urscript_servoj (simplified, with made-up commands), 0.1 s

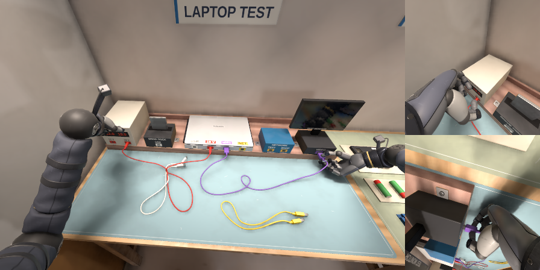R joints 65 61 -90 41 -31 73 -103, 579 -468 869, 43 90 -10, -8 -8 -99, 1, tips 17 35 106, 18 57 108, 6 45 63, -11 43 56, -22 42 51. L joints 26 32 -6 120 10 -99 84, 576 333 1010, 51 -27 -82, -48 -88 0, 16, tips 17 -26 106, 17 -69 108, 6 -44 74, -10 -40 66, -21 -39 60. Torso joints 690. Base. Camera 132 3 1406, 72 2 -69, 3 -100 0
right: servoj([1.1343, 1.0607, -1.5739, 0.7129, -0.5376, 1.2686, -1.8063])
right: rq_move(253)
right: set_thumb([0.017, 0.035, 0.106])
right: set_index([0.018, 0.057, 0.108])
right: set_middle([0.006, 0.045, 0.063])
right: set_ring([-0.011, 0.043, 0.056])
right: set_little([-0.022, 0.042, 0.051])
left: servoj([0.4624, 0.5553, -0.1053, 2.0908, 0.1738, -1.7252, 1.4616])
left: rq_move(213)
left: set_thumb([0.017, -0.026, 0.106])
left: set_index([0.017, -0.069, 0.108])
left: set_middle([0.006, -0.044, 0.074])
left: set_ring([-0.010, -0.040, 0.066])
left: set_little([-0.021, -0.039, 0.060])
set_torso([0.690])
set_base([0.000, 0.000, 0.0000])

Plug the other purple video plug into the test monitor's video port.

right: servoj([1.1352, 1.0564, -1.5733, 0.7063, -0.5372, 1.2694, -1.8069])
right: rq_move(254)
right: set_thumb([0.018, 0.044, 0.102])
right: set_index([0.020, 0.047, 0.103])
right: set_ring([-0.010, 0.043, 0.056])
right: set_little([-0.021, 0.041, 0.051])
left: servoj([0.4630, 0.5549, -0.1060, 2.0889, 0.1735, -1.7242, 1.4614])
left: rq_move(212)
left: set_thumb([0.017, -0.025, 0.106])
left: set_index([0.017, -0.069, 0.107])
left: set_middle([0.006, -0.044, 0.073])
set_base([0.000, 0.000, 0.0003])
